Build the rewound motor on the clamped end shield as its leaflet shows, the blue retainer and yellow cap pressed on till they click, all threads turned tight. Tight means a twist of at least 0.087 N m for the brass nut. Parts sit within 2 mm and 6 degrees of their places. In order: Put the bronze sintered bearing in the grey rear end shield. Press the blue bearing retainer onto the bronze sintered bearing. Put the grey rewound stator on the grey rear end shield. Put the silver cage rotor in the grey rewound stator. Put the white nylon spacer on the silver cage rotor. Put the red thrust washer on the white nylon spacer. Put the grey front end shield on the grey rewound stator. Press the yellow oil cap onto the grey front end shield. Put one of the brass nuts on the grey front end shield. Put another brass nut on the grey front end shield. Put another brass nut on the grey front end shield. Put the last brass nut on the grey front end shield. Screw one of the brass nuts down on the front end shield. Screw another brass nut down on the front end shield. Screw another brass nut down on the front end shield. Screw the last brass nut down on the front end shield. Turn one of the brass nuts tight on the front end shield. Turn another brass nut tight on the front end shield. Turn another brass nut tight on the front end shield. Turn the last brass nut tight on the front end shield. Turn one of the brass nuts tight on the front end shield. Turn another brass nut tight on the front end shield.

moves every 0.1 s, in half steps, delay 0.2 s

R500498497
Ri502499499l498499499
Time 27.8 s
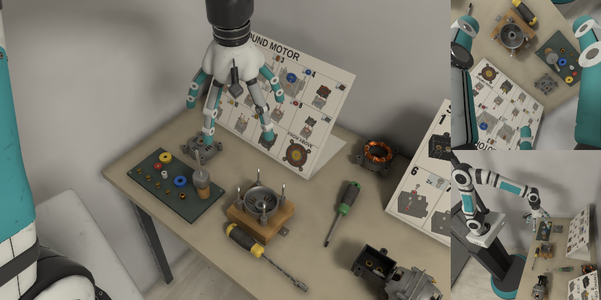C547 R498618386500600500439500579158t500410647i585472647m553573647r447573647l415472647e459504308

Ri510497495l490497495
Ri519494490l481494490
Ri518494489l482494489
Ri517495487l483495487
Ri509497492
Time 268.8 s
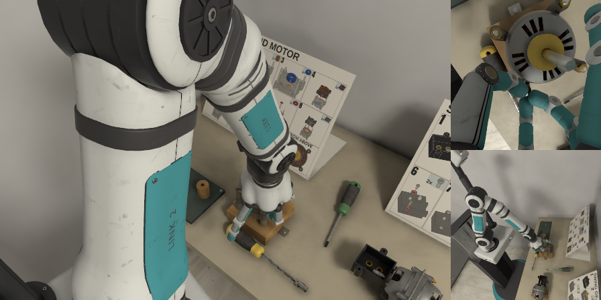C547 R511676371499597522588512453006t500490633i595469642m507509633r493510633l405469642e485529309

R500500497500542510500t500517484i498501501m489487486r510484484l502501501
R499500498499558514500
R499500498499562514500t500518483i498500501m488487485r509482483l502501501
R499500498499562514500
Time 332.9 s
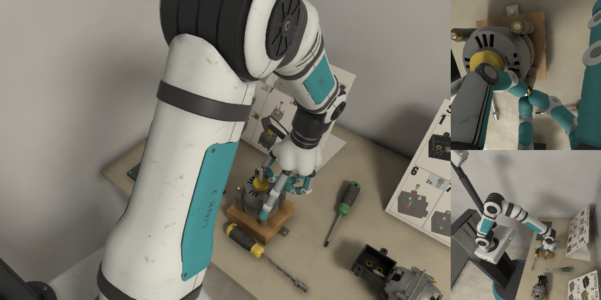C547 R524676385477597499595522478006t500490633i602467638m507509633r493509634l397467638e500541327

Ri496501502r513483481l506502504
R500500497500502500500t500519481i498501501
R500500497496524498500i501500499l502501501
R499500498489548499500
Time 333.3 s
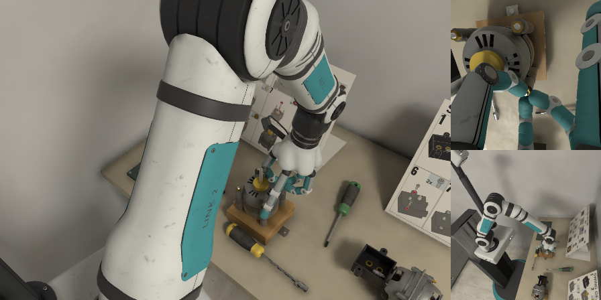C547 R524676385477597499595522477006t500490633i596469642m507509633r493509634l405469643e500541327

R500500500486560499500
R500500500486562499500m487486485r510483482l502500501
R500500500486562499500
R502500499487560500500
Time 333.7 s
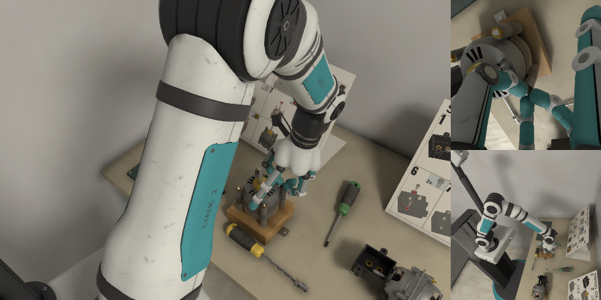C547 R523676384478597498581518444005t500490633i595469643m509508633r496509633l406470643e499541327

R502500499492540499500m485487484r509484484l501501500
hold
Rm483488484l501501500
Rm483489484l502501501
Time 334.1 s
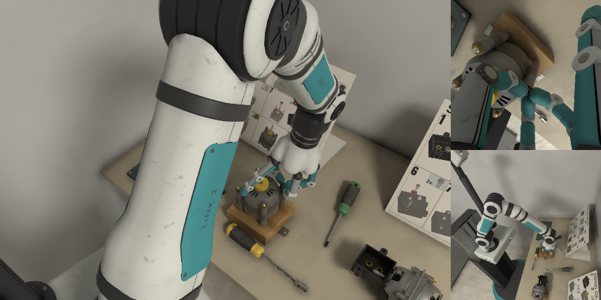C547 R523676384478597498557512419006t500490633i595469643m510507633r497510633l408470644e499541327

R500498497
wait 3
Rt500517483i504499497m486488485r508485485
Rt500508493i502499499m493495494r504492494
Rt500499500i501500500m499500500r500500501
Rm500501500r500501500
Rt500499500m501501500r499501500
Rt500499500m501502500r499502500
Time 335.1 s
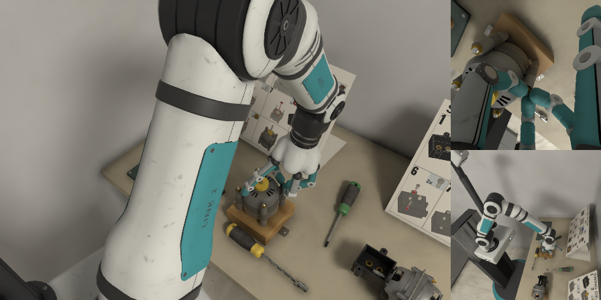C547 R524676384478597498557512419006t500490633i595469643m510507633r497510634l411471645e499540327

Rt500498500i503499498m501502500r498502500l496499498
Rt500497500i506498496m500502500r498502500l492497496
Ri510496493m499502499r498501499l487496492
Ri511496491m498502499r498500499l487496492
Ri510497492l488496491
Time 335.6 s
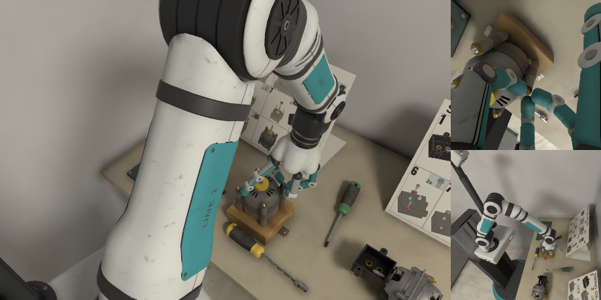C547 R524676384478597498557512418011t500487633i598469642m511509633r494512634l407470643e499540327

R499478498i507498494l490496492
R500450500i505498495m499500500
R502422499l496498496
R500402497500496500500i504499496
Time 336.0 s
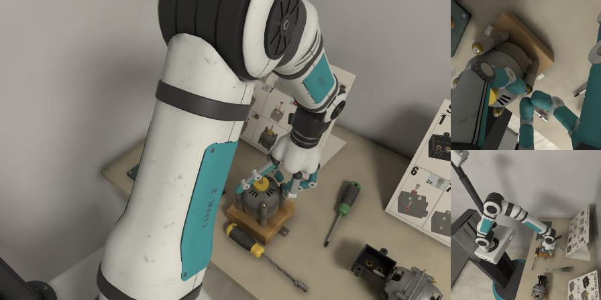C547 R523674385478597498557512418012t500486633i610464632m509511633r493512633l392465633e499540326

R494420502503472497500i504499496l499500499
R486456509507442496500
R480484514507422496500
R481494515507416496500l496499496
